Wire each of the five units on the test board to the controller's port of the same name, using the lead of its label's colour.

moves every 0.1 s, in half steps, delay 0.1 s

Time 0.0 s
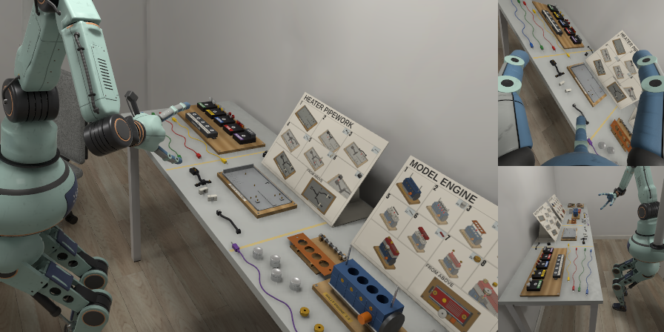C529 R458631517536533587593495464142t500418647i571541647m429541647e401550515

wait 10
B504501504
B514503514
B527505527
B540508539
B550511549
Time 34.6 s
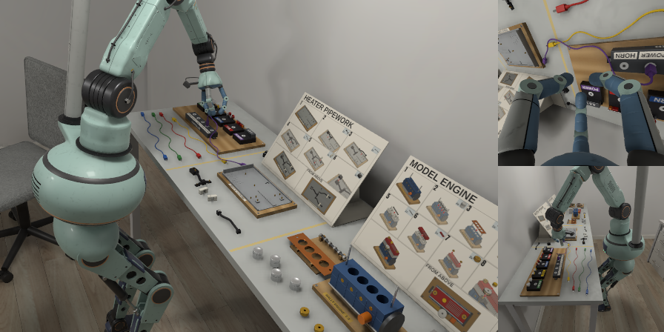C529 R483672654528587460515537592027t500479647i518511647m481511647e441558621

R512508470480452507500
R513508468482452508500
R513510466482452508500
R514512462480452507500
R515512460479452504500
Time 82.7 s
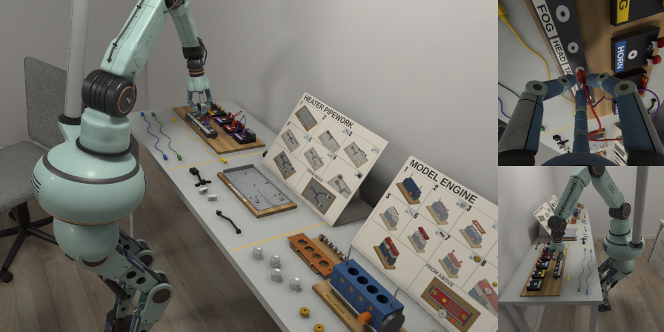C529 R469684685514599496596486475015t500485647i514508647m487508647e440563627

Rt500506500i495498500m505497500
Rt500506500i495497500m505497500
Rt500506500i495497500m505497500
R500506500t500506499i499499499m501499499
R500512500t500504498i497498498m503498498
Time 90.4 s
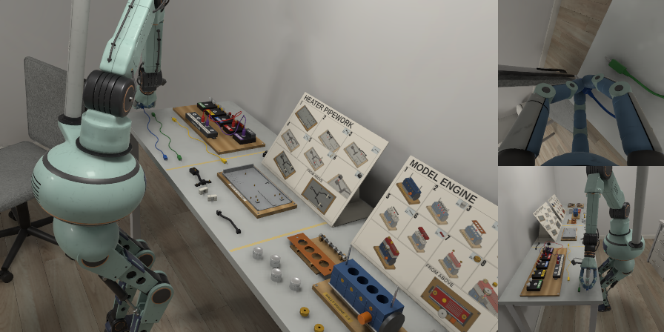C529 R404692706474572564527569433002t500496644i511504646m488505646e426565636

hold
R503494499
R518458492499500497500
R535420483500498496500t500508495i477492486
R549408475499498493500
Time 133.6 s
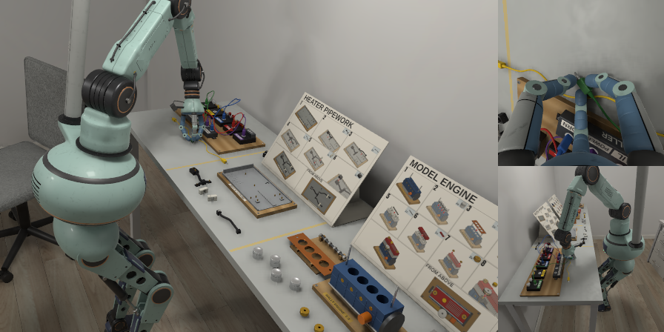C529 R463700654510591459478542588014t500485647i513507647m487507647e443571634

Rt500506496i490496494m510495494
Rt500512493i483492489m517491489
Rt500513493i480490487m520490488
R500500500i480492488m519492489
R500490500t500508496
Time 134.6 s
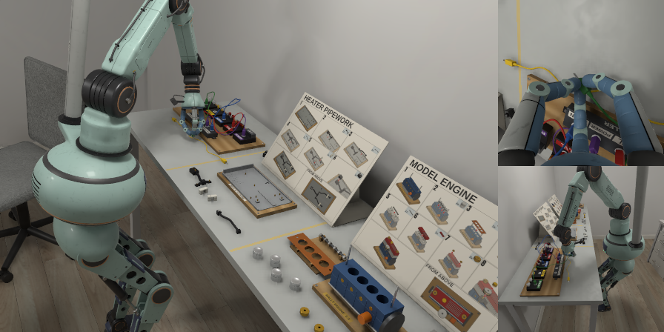C529 R463692654510591459478542588006t500491644i512504646m489504645e441565630

hold
R500500500
Ri478494487m520494488
R500496500501502498500
R495482504507512488500
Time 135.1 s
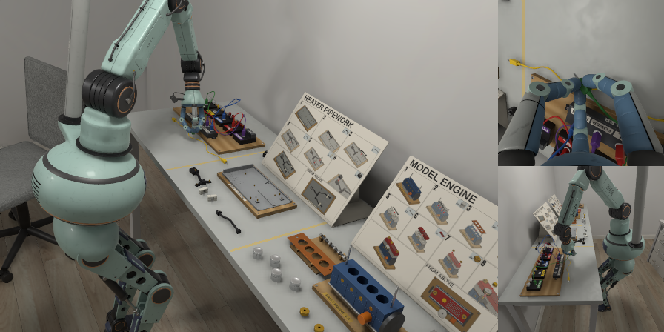C529 R463691654510591459479542588006t500491644i512504646m490505645e441565630

R488468509514524476500t500507496i478495487
R488466509519532470500
R491472508522532469500m520494488
R491474508522534469500t500506497i478495487
R490476510524534470500
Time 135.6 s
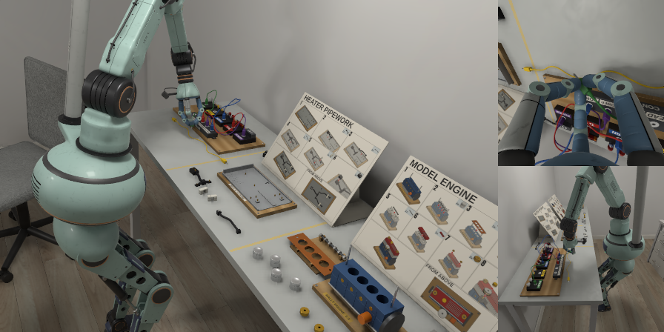C529 R461684657524592469511529595006t500491644i512504646m490505645e436558624

R490478513526534471500
R491478516527534472500
R490480522529534473500i477496487m521494487
R490484526531534474500
R490486529533534475500t500505497
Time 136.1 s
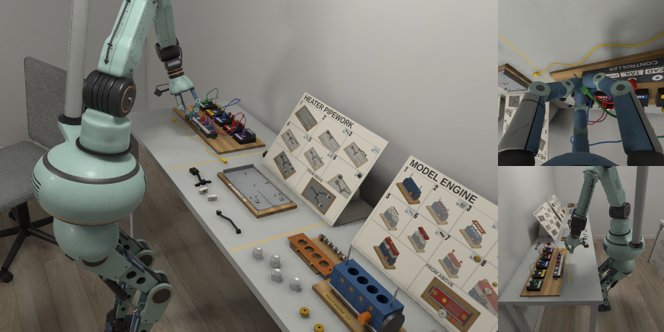C529 R459678662540590483545497589006t500491644i512504646m490505645e429553620

R491488532532532477500
R489490535533532478500
R490492538536532477500t500505498
R491494541537530479500
R492496546539528480500t500504498
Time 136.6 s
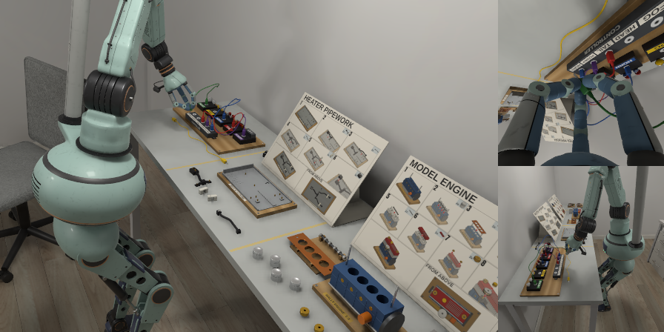C529 R456675673557582497566456561006t500491644i512504646m490505645e423554623

R495498554540528481500i477496486
R501500563540528481500m521495487
R521508569537526484500
R538518567532520488500
R533540546520510493500i476496486
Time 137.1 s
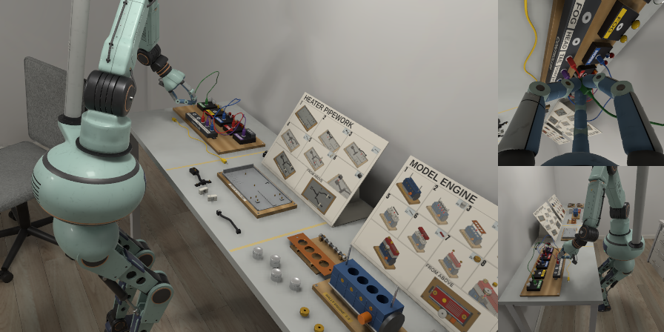C529 R460676691570571508568431525006t500491644i512505646m490505645e421562633

R519554522t500503499m522495487
R507538508
Rm521495487
Ri476497486
hold
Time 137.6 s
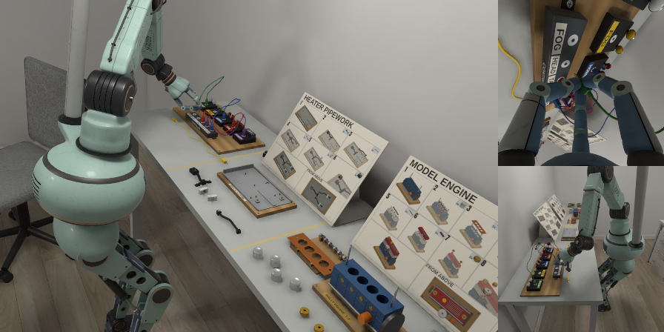C529 R463684694571570509567429522006t500491644i511505646m489505645e423568639

Rm522495487
Rt500502499
hold
hold
hold
R500514500501500503500
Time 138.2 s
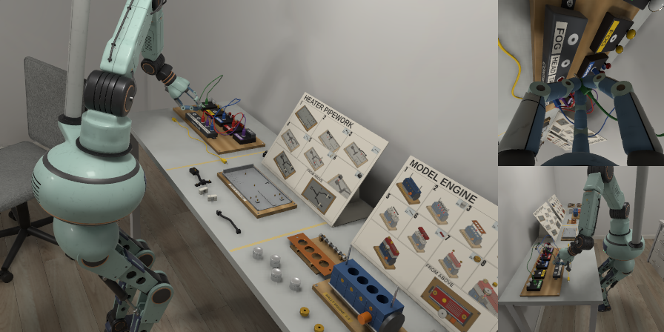C529 R463684694571570509567429522006t500491644i511505646m489505645e423568639

R498526499501500507500
R498524499t500501499
R500516500
R500512500502500501500m523496487
R500510500
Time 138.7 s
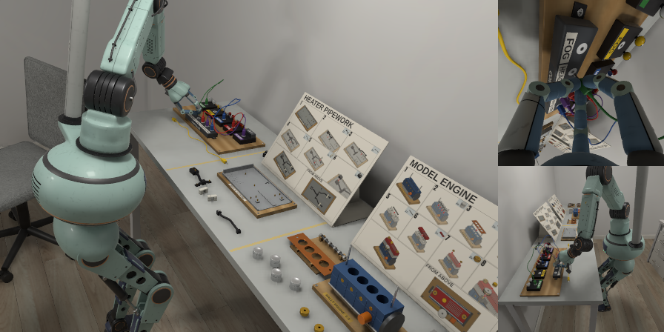C529 R462689694568572510570431521006t500491644i511505646m489505645e424570641

R500510500
R500510500i476496485
Rt500501500
R498504499
hold
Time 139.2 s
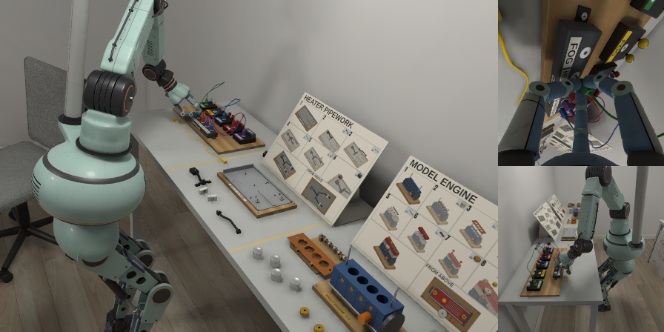C529 R462691694568572510570431521006t500491644i512505645m490506645e424571641

hold
hold
Rm522495486
hold
Ri475496485m523494486
R500506500t501501500i474496485
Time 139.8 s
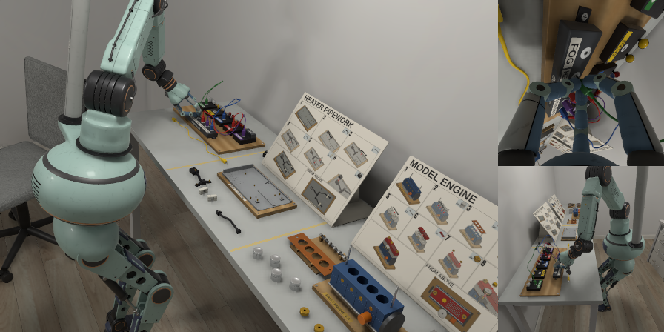C529 R462691694568572510570431521006t500492644i512505645m490506645e424571642

R500508500t501501500i474496484m524494485
R500510500t501500500
R500512500i478495487m521494488
R502508501i490498496m509497496
R500500500t500499500i501500500m499500500
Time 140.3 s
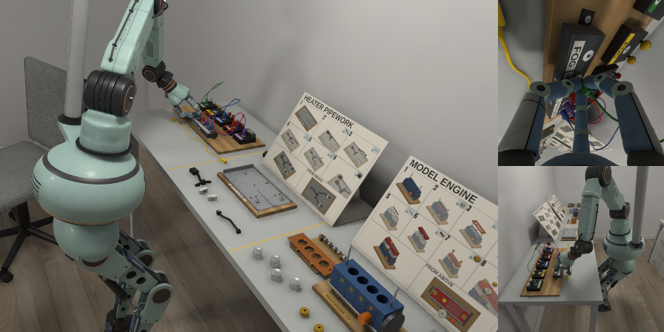C529 R462692694568572510570431521007t500492644i512506646m489507645e424572642

R500498500t500497500i502501500m498501500
Rt500496501i503502500m497502500
Rt500497500
Ri501501500
Rt500497501i500501500
Rt500495502i501501500m499500501
R502492501499500506500t500495502
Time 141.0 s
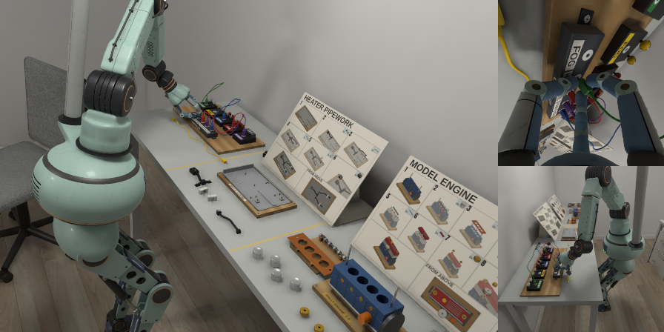C529 R462692694568573510570432521016t500486644i515508646m486509645e424572642

R502482501497500517500t500495502m499500501
R505476498493502533500
R507474499491502548500
R508476502492500560500i500501501m499500500
R510480503491500564500t500503500i498499501m503498500
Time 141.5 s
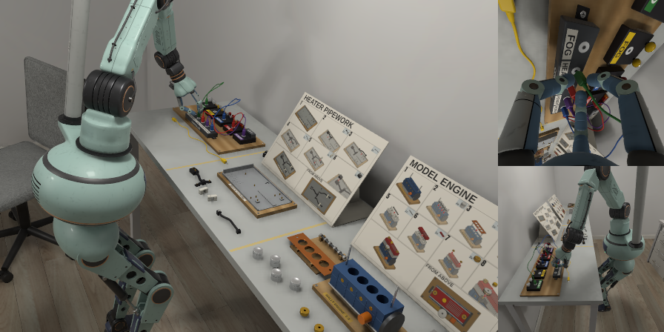C529 R463686693539592505589461524021t500481647i516509646m484509647e431564633

R509486505492500562500t500505500i496498500m504498500
R507494504493500558500t500505500i495497500m505498500
R504498505496500539500t500505500i495497500m505498500
Rt500505500i495498500m505497500
Rt500505500i495497500m505497500
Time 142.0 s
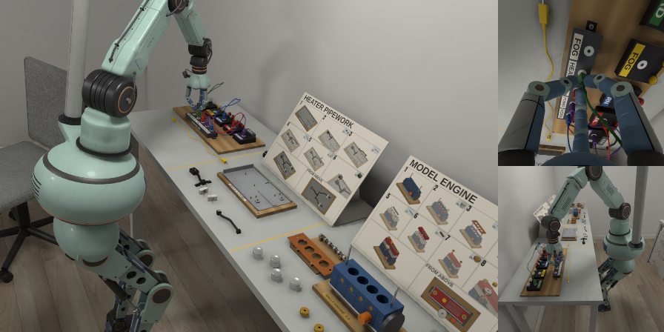C529 R464684694500600500597499525007t500489647i510506647m490506647e441566631

Rt500505500i495497500m505497500
Rt500505500i495497500m500500499
Rt500505500i498499499
R500508500t500506500
R498512499t500507499
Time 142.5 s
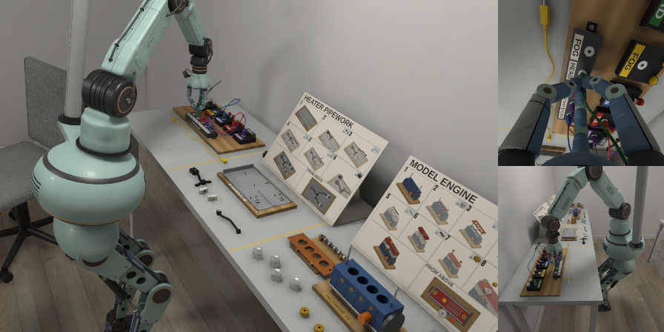C529 R464684694500600500597499525000t500495647i507504647m490505647e441566631

R500516500t500506496i490494495m509495496
R500518500t500506496i487493494m512494495
R500522500t500506495i486493493m512494495
R501524498499500502500t500508496i485493492m512495495
R501528498t500509495i484493491m513495494
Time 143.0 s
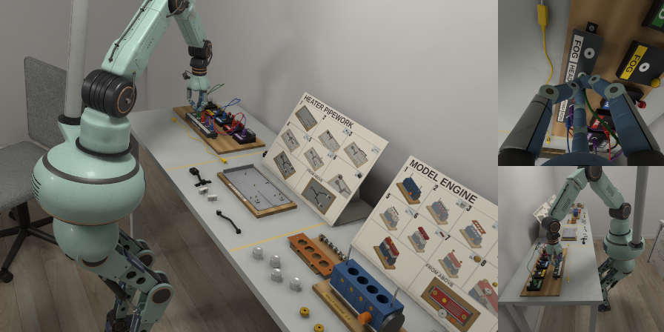C529 R464687694500600501597499525000t500497646i508502648m492502645e442568632

R500524500t500510494i483493490m514494493
R498526499t500511493i482492489m515494492
Rt500512493i480492488m516494492
Ri479491487m517493491
Rt500514492i478491486m518493490
R498524499i477490485m519492489
R498516499t500515491i476490484m520491488
R498504499i476489484
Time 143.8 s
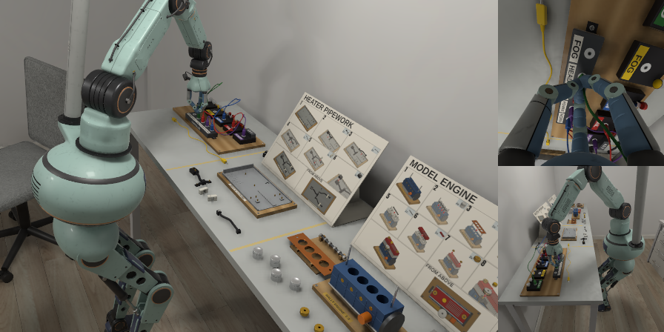C529 R464687694501600501597499525000t500496646i508501648m492502645e442567632

R498502499t500511493i481492487m516493491
Rt500499497i493499494m506499496
Rt500490500i503505498m497504500
R500502500t500488501i505506499m495506501
Rt500489502i505506500m494506502
